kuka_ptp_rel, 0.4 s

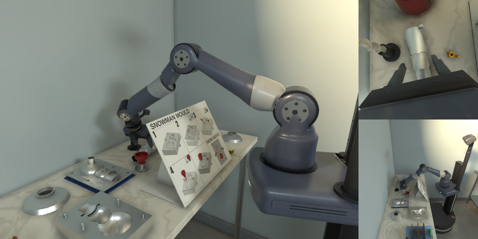R joints 14 73 49 -36 60 -75, 631 -255 68, -9 -50 -86, -99 17 0, 70. Torso joints 581. Base. Camera 256 715 504, 19 -94 -29, -98 -20 0

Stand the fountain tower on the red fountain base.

PTP_REL {A1 0.87, A2 4.41, A3 -2.36, A4 -0.55, A5 -1.73, A6 1.10}
